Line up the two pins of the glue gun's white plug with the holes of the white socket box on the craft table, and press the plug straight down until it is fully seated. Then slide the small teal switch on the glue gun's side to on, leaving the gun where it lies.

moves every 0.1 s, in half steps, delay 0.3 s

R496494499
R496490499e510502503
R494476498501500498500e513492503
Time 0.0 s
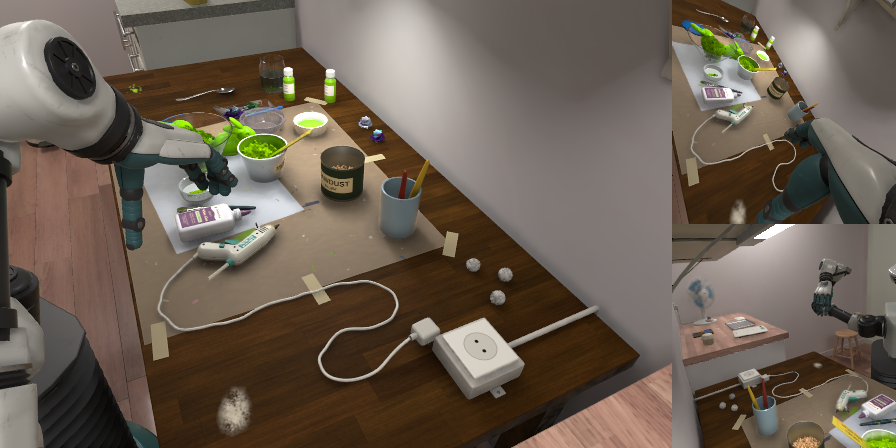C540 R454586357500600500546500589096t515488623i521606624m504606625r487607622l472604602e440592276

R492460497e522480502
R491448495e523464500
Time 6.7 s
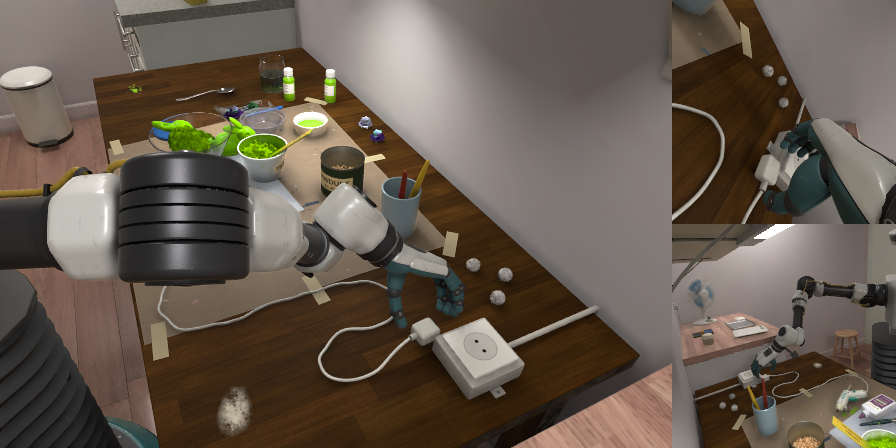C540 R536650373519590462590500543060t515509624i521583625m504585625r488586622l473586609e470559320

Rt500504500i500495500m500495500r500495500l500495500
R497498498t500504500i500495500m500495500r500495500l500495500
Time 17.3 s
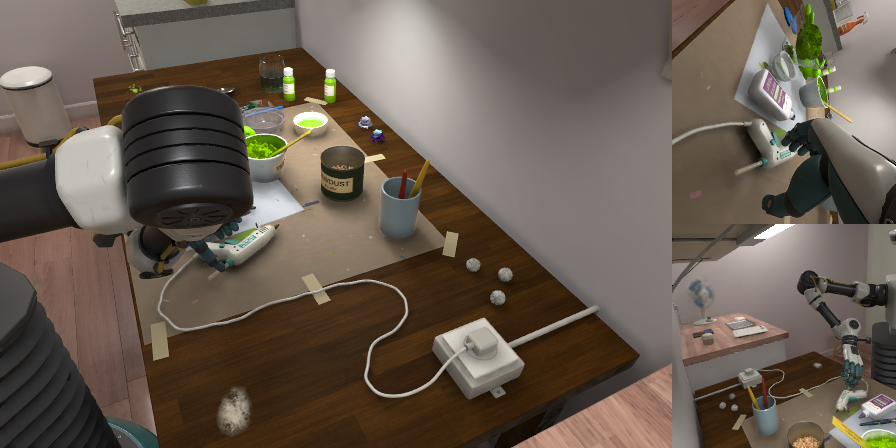C540 R449650408542591506487500599070t515504624i521590625m504589625r487590622l472591609e469553332

R496510499
Ri501500501
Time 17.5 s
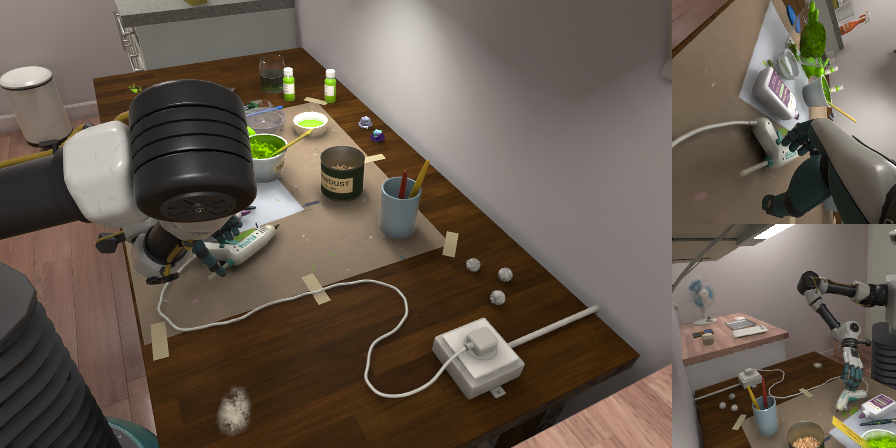C540 R449653408542591506487500599070t515504624i521590625m504589625r487590622l472591609e469554335

R497508500
R494506501
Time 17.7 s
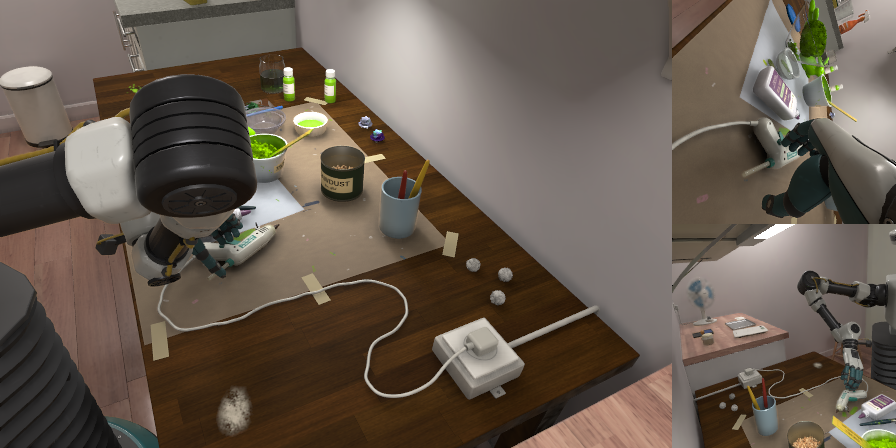C540 R448653408542590506488499599070t515504624i520589625m504589625r487590622l472591609e469554337

R490508500
R487508500i503502500
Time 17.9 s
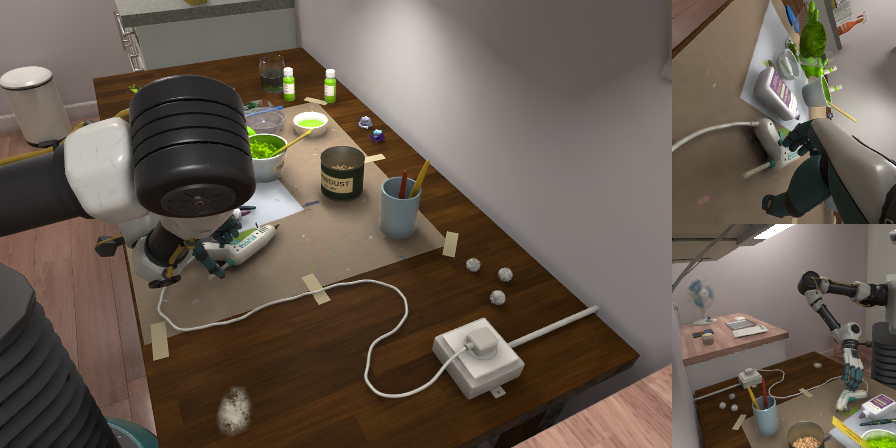C540 R448654408542590507487498599070t515504624i519589625m504589625r487590622l472591609e469554337

R486506499
R488506499i504502500
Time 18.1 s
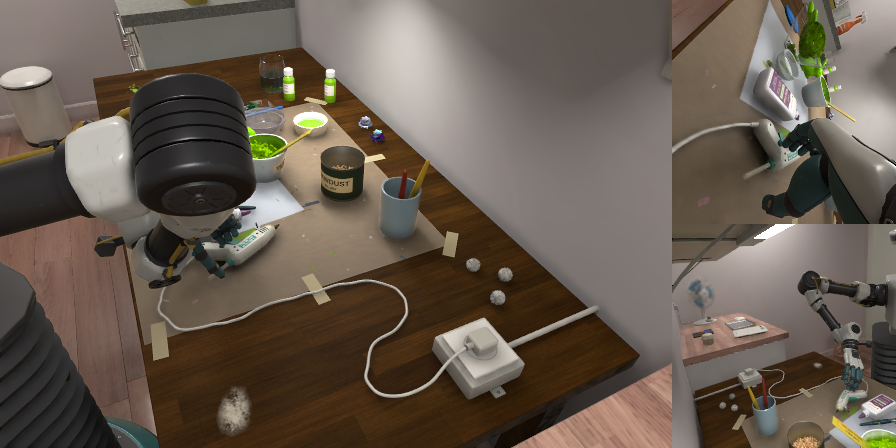C540 R448654408542590507488498599070t515504624i518588625m504589625r487590622l472591609e469554338

R493506499
Ri505502501
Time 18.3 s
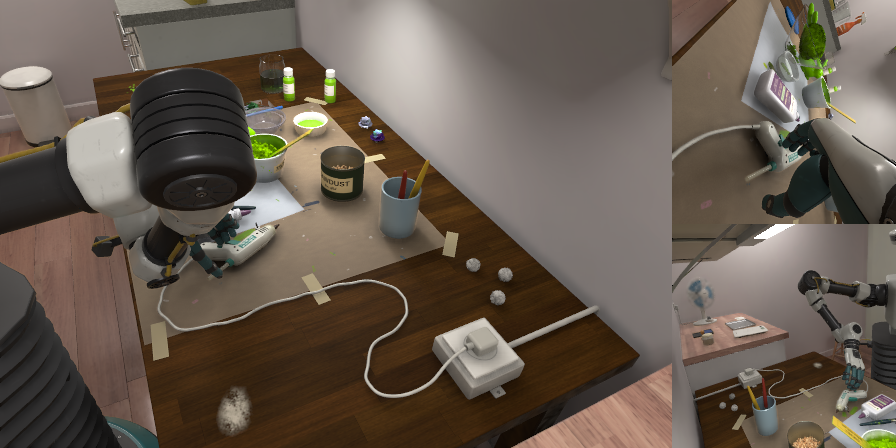C540 R447654408542590507488498599070t515504624i518588625m504589625r487590622l472591609e469553339

hold
Ri506503501
